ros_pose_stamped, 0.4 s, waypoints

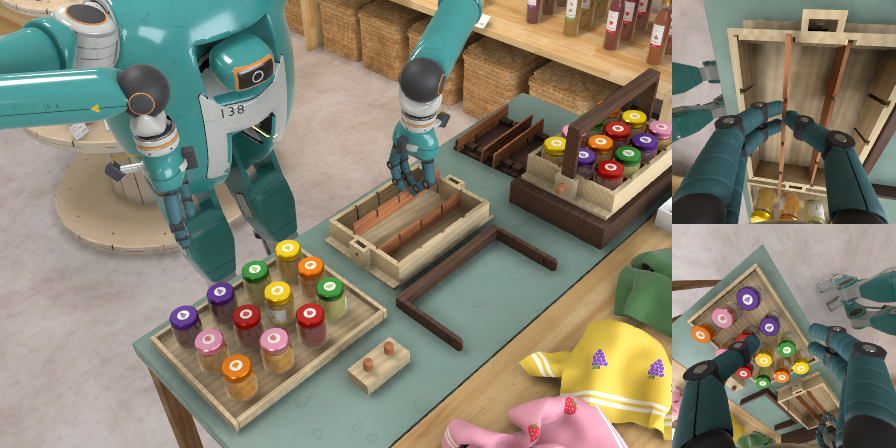R 358 -292 995, 1 1 -100, -86 51 0, 54, tips 0 -36 145, 12 35 146, -12 35 146. L 445 122 871, -12 0 -99, 99 -1 -12, 0, tips 0 8 145, 12 -7 146, -12 -7 146. Base. Camera 1193 -651 1711, -60 47 -65, 67 74 -8
right_pose: {position: {x: 0.3575, y: -0.2923, z: 0.9947}, orientation: {x: -0.495, y: 0.869, z: 0.002, w: 0.004}}
right_gripper: {position: 0.0537}
right_thumb: {thumb_x: 0.0000, thumb_y: -0.0360, thumb_z: 0.1454}
right_index: {index_x: 0.0115, index_y: 0.0348, index_z: 0.1463}
right_middle: {middle_x: -0.0115, middle_y: 0.0348, middle_z: 0.1464}
left_pose: {position: {x: 0.4451, y: 0.1224, z: 0.8708}, orientation: {x: -0.709, y: -0.703, z: 0.044, w: 0.041}}
left_gripper: {position: 0.0000}
left_thumb: {thumb_x: 0.0000, thumb_y: 0.0077, thumb_z: 0.1445}
left_index: {index_x: 0.0115, index_y: -0.0070, index_z: 0.1462}
left_middle: {middle_x: -0.0115, middle_y: -0.0071, middle_z: 0.1459}
base: {forward: 0.0000, left: 0.0000, turn_left: 0.000}

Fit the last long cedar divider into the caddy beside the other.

right_pose: {position: {x: 0.3575, y: -0.2924, z: 0.9947}, orientation: {x: -0.495, y: 0.869, z: 0.002, w: 0.004}}
right_gripper: {position: 0.0535}
right_thumb: {thumb_x: 0.0000, thumb_y: -0.0363, thumb_z: 0.1454}
right_index: {index_x: 0.0115, index_y: 0.0352, index_z: 0.1464}
right_middle: {middle_x: -0.0115, middle_y: 0.0352, middle_z: 0.1464}
left_pose: {position: {x: 0.4451, y: 0.1226, z: 0.8528}, orientation: {x: -0.709, y: -0.702, z: 0.048, w: 0.036}}
left_thumb: {thumb_x: 0.0000, thumb_y: -0.0153, thumb_z: 0.1305}
left_index: {index_x: 0.0115, index_y: 0.0140, index_z: 0.1352}
left_middle: {middle_x: -0.0115, middle_y: 0.0127, middle_z: 0.1359}
base: {forward: -0.0002, left: -0.0004, turn_left: 0.000}
